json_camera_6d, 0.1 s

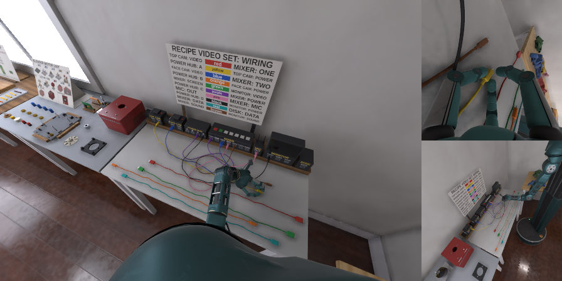R 246 251 800, 80 57 19, -7 41 -91, 20, tips 0 -18 152, 16 9 152, -16 9 153. Base. Head -18 50. Camera 794, 0 -65 -76
{"arm": {"position": [0.246, 0.251, 0.800], "rotation": [0.602, -0.709, -0.368, -0.075, 0.409, -0.910], "gripper": 0.020, "thumb": [0.000, -0.018, 0.152], "index": [0.016, 0.009, 0.152], "middle": [-0.016, 0.009, 0.153]}, "base": [0.000, 0.000, 0.000], "head": [-0.308, 0.869]}

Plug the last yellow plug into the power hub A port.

{"arm": {"position": [0.246, 0.253, 0.803], "rotation": [0.601, -0.709, -0.368, -0.073, 0.410, -0.909], "gripper": 0.020, "thumb": [0.000, -0.018, 0.152], "index": [0.015, 0.009, 0.152], "middle": [-0.016, 0.010, 0.153]}, "base": [0.000, 0.000, 0.000], "head": [-0.308, 0.869]}
